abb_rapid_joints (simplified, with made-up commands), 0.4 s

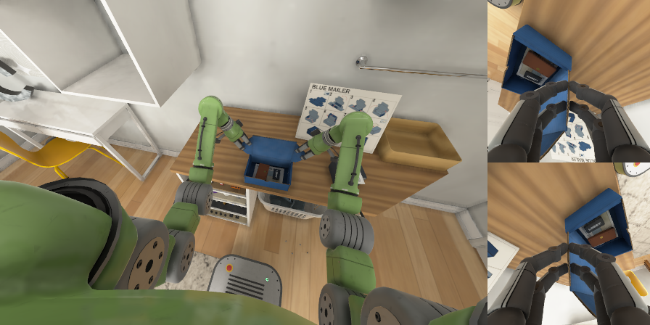R joints 2 3 69 45 69 -128 -92, 610 -150 162, 23 41 -88, -82 58 5, 0, tips 19 -7 146, 18 6 147, -18 7 146, -18 -6 146. L joints 6 9 48 65 78 -135 -87, 610 107 159, 25 -40 -88, 81 59 -4, 0, tips 18 6 146, 18 -7 146, -18 -8 145, -18 5 145. Torso joints 699. Base. Camera 105 -31 721, 57 17 -81, 24 -97 -3
T_ROB_R: MoveAbsJ [2.0,3.2,68.9,45.3,69.2,-128.2,-92.4], v10, fine, tool0;
T_ROB_R: g_MoveTo 0.0;
T_ROB_R: Set_thumb [18.6,-6.6,146.3];
T_ROB_R: Set_index [18.4,6.0,146.5];
T_ROB_R: Set_middle [-18.4,7.0,146.0];
T_ROB_R: Set_ring [-18.4,-5.7,145.6];
T_ROB_L: MoveAbsJ [5.9,9.3,48.1,64.6,78.5,-135.1,-86.6], v10, fine, tool0;
T_ROB_L: g_MoveTo 0.0;
T_ROB_L: Set_thumb [18.0,5.8,145.5];
T_ROB_L: Set_index [18.4,-6.9,145.6];
T_ROB_L: Set_middle [-18.4,-7.9,145.1];
T_ROB_L: Set_ring [-18.4,4.9,145.1];
Set_torso [699.2];
Set_base [0.0,0.0,0.0];

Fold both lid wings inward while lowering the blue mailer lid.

T_ROB_R: MoveAbsJ [-2.8,-6.4,73.4,53.3,56.5,-121.3,-76.8], v100, fine, tool0;
T_ROB_R: Set_thumb [18.6,15.6,133.7];
T_ROB_R: Set_index [18.4,-24.4,127.1];
T_ROB_R: Set_middle [-18.4,-22.8,127.6];
T_ROB_R: Set_ring [-18.4,22.7,127.5];
T_ROB_L: MoveAbsJ [1.3,1.1,51.8,72.9,65.5,-129.0,-70.7], v100, fine, tool0;
T_ROB_L: g_MoveTo 0.1;
T_ROB_L: Set_thumb [18.1,-14.9,134.3];
T_ROB_L: Set_index [18.4,22.9,127.5];
T_ROB_L: Set_middle [-18.4,19.2,129.2];
T_ROB_L: Set_ring [-18.4,-22.8,128.0];
Set_base [0.1,0.0,0.0];
